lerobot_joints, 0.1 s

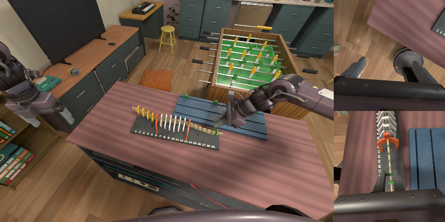R joints 76 78 -87 105 -57 17 -132, 472 -277 157, 17 50 -85, 95 -33 0, 17. L joints 136 58 -136 100 -81 21 124, 472 366 266, 0 0 -100, 0 -100 0, 110. Torso joints 831. Base. Head -7 50. Camera 132 -9 677, 64 -7 -77, -11 -99 0
{"right_j1.pos": 76.4, "right_j2.pos": 77.9, "right_j3.pos": -87.4, "right_j4.pos": 105.3, "right_j5.pos": -56.9, "right_j6.pos": 16.8, "right_j7.pos": -131.8, "right_grip.pos": 15, "left_j1.pos": 135.6, "left_j2.pos": 58.1, "left_j3.pos": -136.4, "left_j4.pos": 99.9, "left_j5.pos": -80.6, "left_j6.pos": 20.8, "left_j7.pos": 124.2, "left_grip.pos": 100, "t1.pos": 830.6, "forward.pos": 0.0, "left.pos": 0.0, "turn_left.pos": 0.0, "pan.pos": -6.5, "tilt.pos": 49.8}

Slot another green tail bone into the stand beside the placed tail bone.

{"right_j1.pos": 76.1, "right_j2.pos": 77.7, "right_j3.pos": -87.6, "right_j4.pos": 105.0, "right_j5.pos": -56.4, "right_j6.pos": 16.5, "right_j7.pos": -131.8, "right_grip.pos": 0, "left_j1.pos": 135.6, "left_j2.pos": 58.1, "left_j3.pos": -136.4, "left_j4.pos": 99.9, "left_j5.pos": -80.6, "left_j6.pos": 20.9, "left_j7.pos": 124.2, "left_grip.pos": 100, "t1.pos": 830.5, "forward.pos": 0.1, "left.pos": 0.1, "turn_left.pos": 0.0, "pan.pos": -6.5, "tilt.pos": 49.8}
